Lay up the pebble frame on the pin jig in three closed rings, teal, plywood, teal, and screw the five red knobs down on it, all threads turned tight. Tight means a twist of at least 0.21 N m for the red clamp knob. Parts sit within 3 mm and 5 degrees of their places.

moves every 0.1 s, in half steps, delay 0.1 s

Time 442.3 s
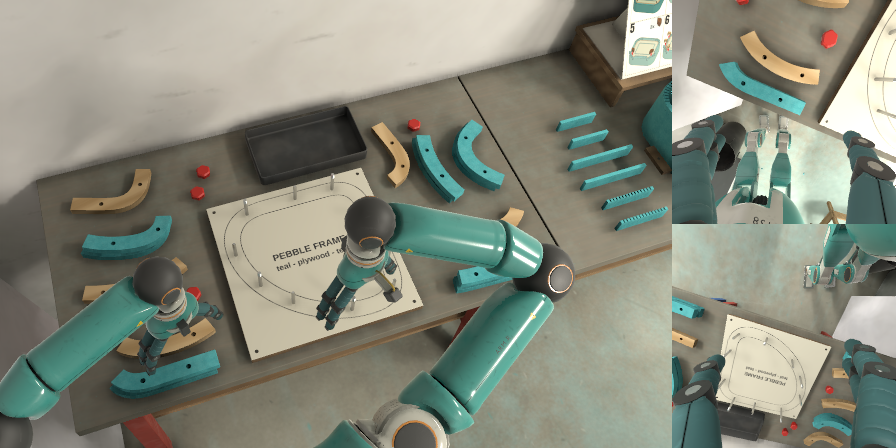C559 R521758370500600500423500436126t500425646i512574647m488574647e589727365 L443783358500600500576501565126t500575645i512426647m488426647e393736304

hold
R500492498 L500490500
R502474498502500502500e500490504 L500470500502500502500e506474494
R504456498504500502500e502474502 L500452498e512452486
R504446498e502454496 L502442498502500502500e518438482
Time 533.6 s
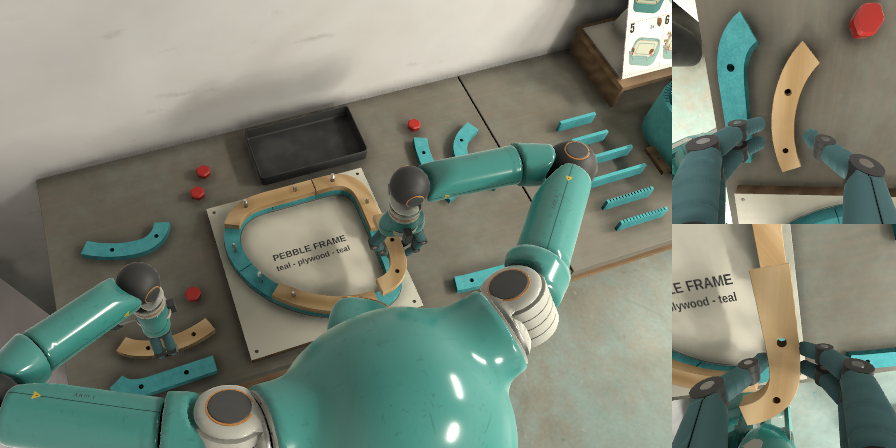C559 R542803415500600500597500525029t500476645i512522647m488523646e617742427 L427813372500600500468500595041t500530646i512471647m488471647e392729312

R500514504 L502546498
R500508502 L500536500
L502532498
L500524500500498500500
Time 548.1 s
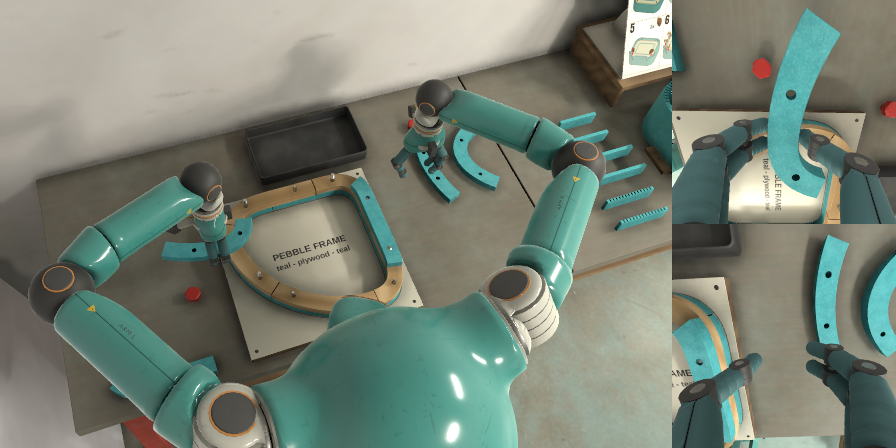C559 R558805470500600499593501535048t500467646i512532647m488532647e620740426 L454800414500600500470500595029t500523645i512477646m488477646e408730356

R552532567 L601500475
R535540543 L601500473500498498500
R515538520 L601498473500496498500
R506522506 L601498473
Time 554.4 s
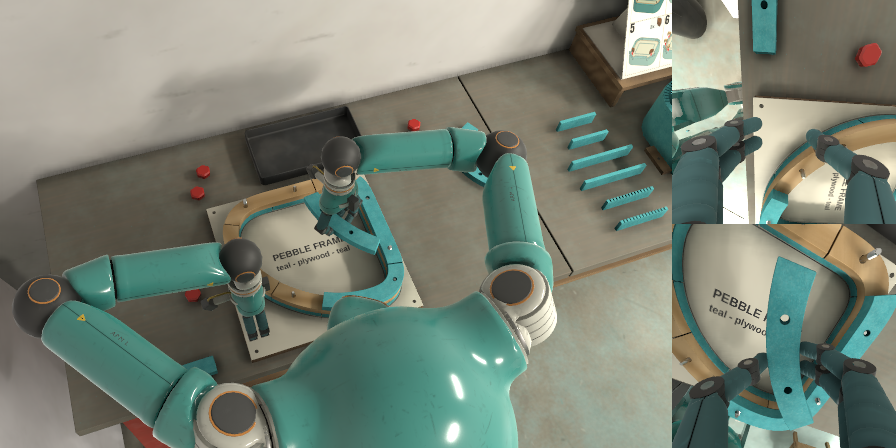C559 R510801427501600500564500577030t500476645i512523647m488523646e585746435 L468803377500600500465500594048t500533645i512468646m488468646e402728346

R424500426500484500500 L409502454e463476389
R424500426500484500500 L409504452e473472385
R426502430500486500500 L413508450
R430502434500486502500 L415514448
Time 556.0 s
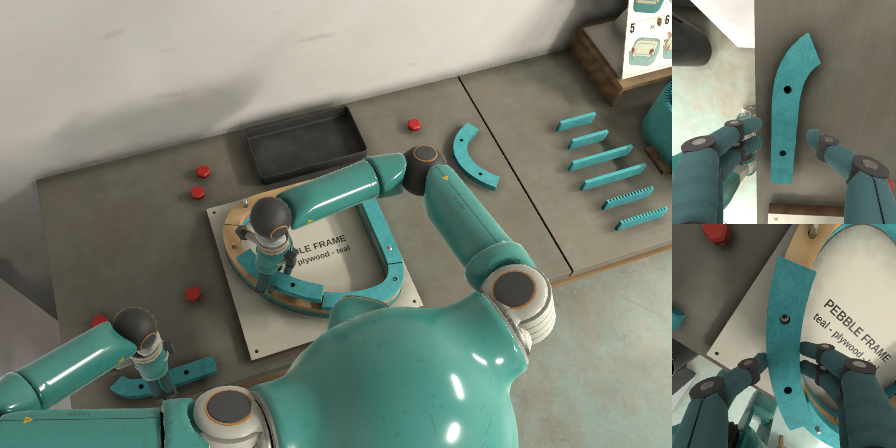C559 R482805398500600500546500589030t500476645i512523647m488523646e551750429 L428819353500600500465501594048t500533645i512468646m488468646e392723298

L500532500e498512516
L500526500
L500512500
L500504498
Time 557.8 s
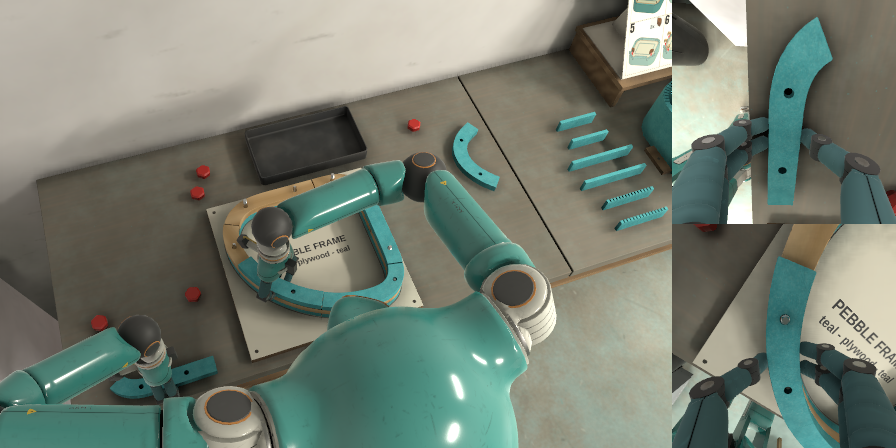C559 R482813398500600500545500589030t500476645i512523647m488523646e551754428 L428826353500600500465500594031t500525646i512476647m488476646e392727302

hold
Lt500488496m500510497
hold
R500502500t500510497i500492498m500492498 L500496500
Rt500503499i500497499m500497499 L500474500
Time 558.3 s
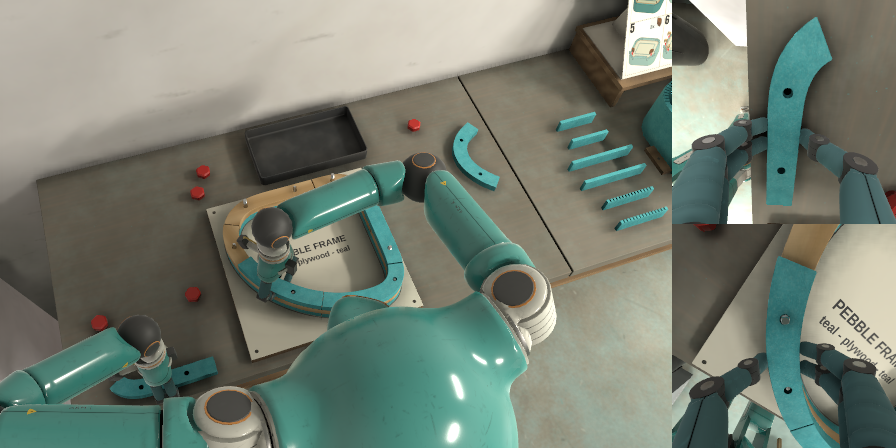C559 R482813398500600500545500589030t500476645i512523647m488523646e551754428 L428826353500600500465500594029t500523645i512477646m488477646e392727302

Rt500499500i500501500m500501500 L502448504500504500500
R500500500t500498500i500502500m500502500 L508428514500526500500
R500496500t500497500i500503500m500503500 L517420524500550500500
R502476502t500496500i500504500m500504500 L529428543500562500500
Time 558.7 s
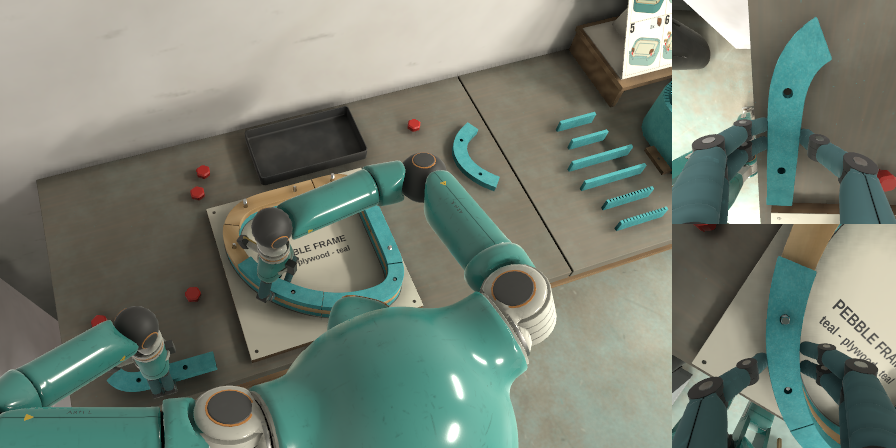C559 R482813398500600500545500589033t500475645i512525647m488524647e551754428 L429816354500600500473500596029t500523645i512477646m488477646e392723299

R510458510500502500500t500493500i500506500m500507500 L542440559500564500500
R537462535500506500500 L550456571500564500500e502500588
R566474562500510500500 L554470578500564500500e507502600
R582486578500514500500 L558480580500564500500e515506606
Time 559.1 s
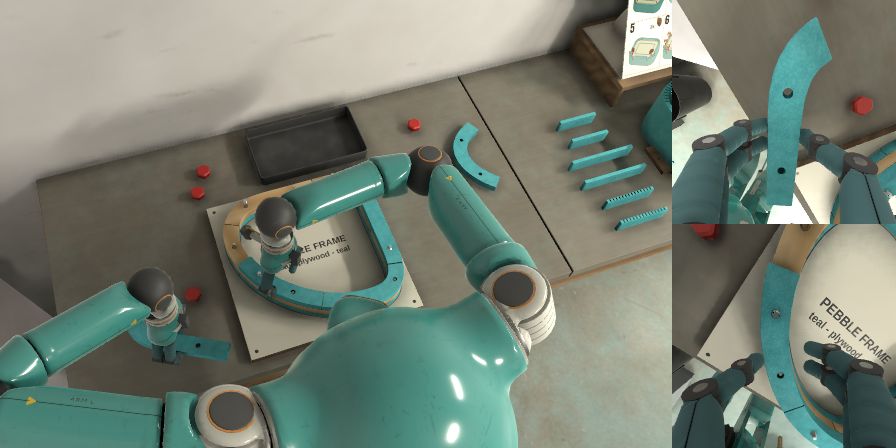C559 R485806401500600500547500588045t500468645i512530647m488530647e555751430 L437802366500600500521500598029t500523645i512477646m488477646e393720311

R586490580500514500500 L558484582502564500500
R588496578500514500500 L556492580502564500500
R586496580500514498500 L558496582502566500500
R586500580500514498500 L558500580500566500500
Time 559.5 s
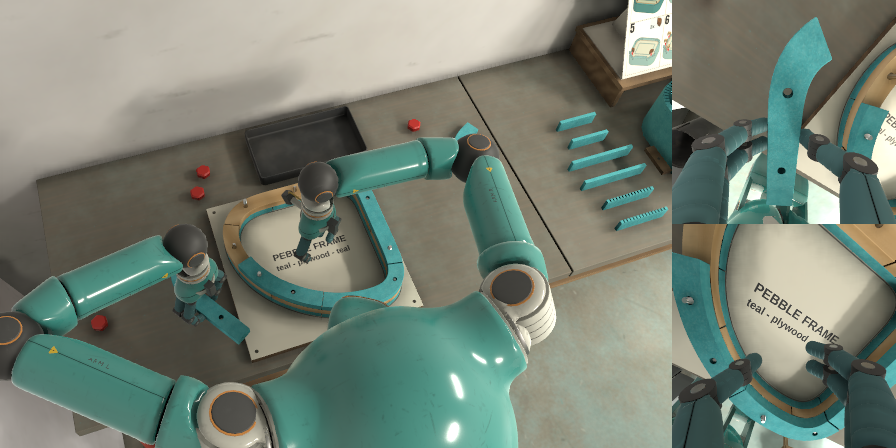C559 R504804419499600500556500583048t500467645i512532647m488532647e578748435 L449799384500600500565500576029t500523645i512477646m488477646e397723334

R586500580500514500500 L558500580500564500500
R586498580500514500500 L558500582502564500500
R586500580500514500500 L558500582502564500500e558506576
R586500580500514500500 L556500580502564500500
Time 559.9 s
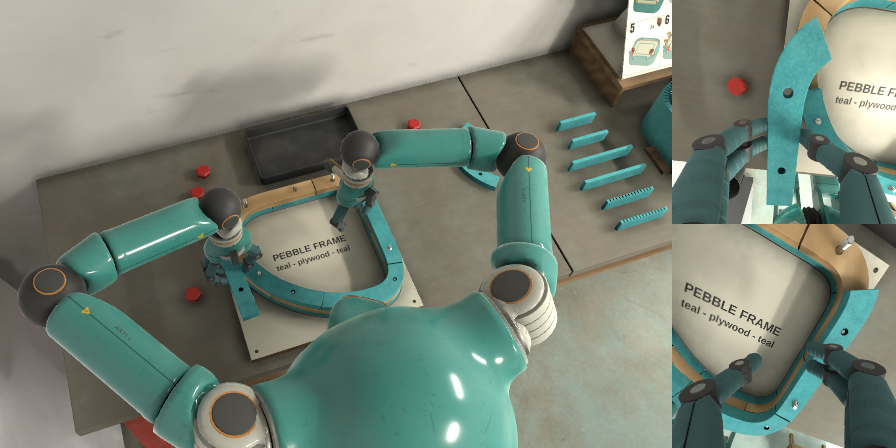C559 R520804435500600500564500577048t500467645i512532647m488532647e598745434 L461799400500600499591500541029t500523645i512477646m488477646e407726354

R586498582500514498500 L556500580502564500500
R586502580500514498500 L558500580502566500500
R584500580502514500500 L558498582502566500500
R586498580502514500500 L556500580502564500500
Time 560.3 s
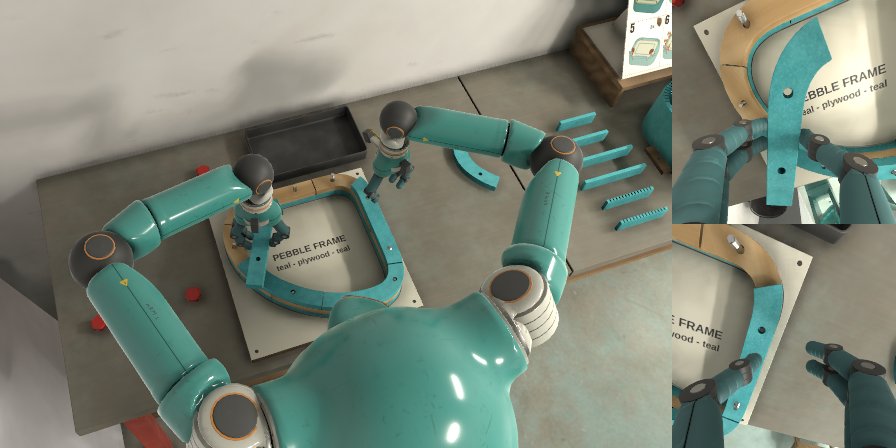C559 R541804456500600499573500569048t500467645i512532647m488532647e612742429 L475799420500600499599500486029t500523645i512477646m488477646e422728370

R586498580500514500500 L556502580502564500500
R584500578500514500500 L556502582502566500500
R584504580502514500500 L556502582502566500500
R586508580502514500500 L554502578502562500500
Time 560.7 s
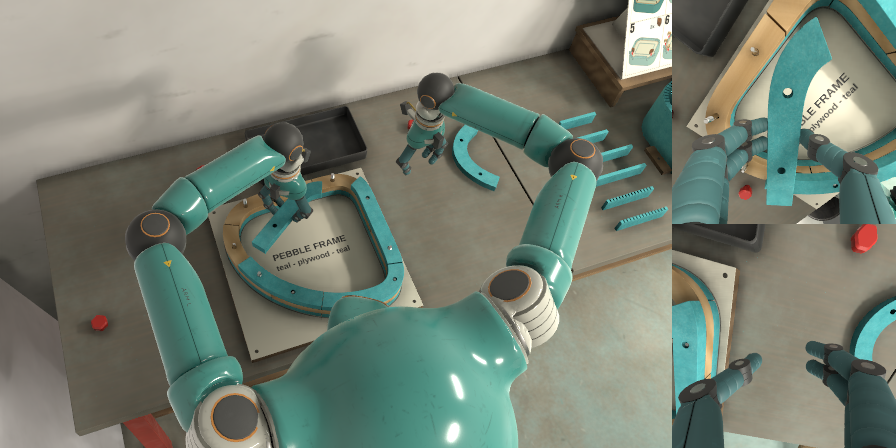C559 R560804474500600499580501560048t500467645i512532647m488532647e618740426 L487799438500600499580499441029t500523645i512477646m488477646e441732381

R584510578500514500500 L548502569502554500500
R578518572500514500500 L537506551502536500500
R568528564502512498500 L521510533502518500500
R543534541502508498500 L508506518
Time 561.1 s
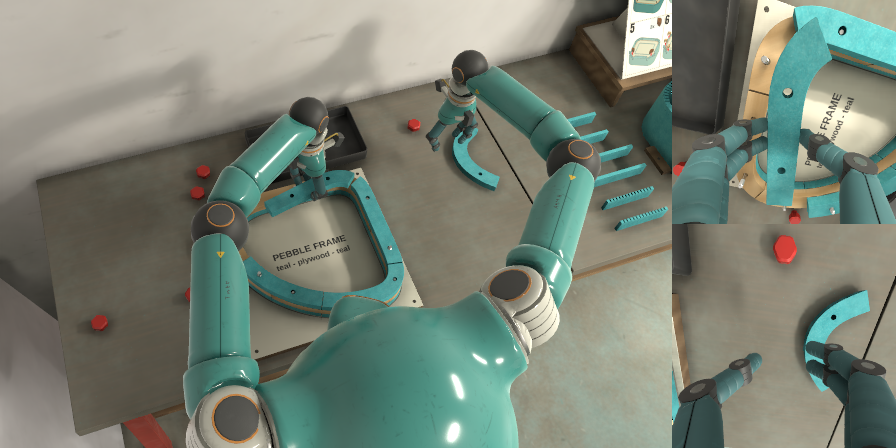C559 R578807491499600499586501551048t500467645i512532647m488532647e617741427 L498800453500600499552499414029t500523645i512477646m488477646e465735387

R517532520 L502502506502502502500
R506522508
hold
R500500500
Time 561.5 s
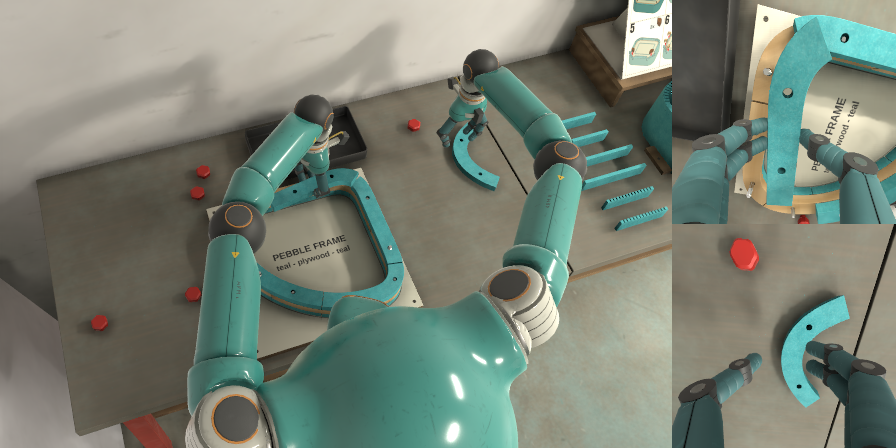C559 R584813498500600499588500548048t500467645i512532647m488532647e613745429 L499801455500600500549500413029t500523645i512477646m488477646e470736387

hold
hold
hold
B503505494
B509512484
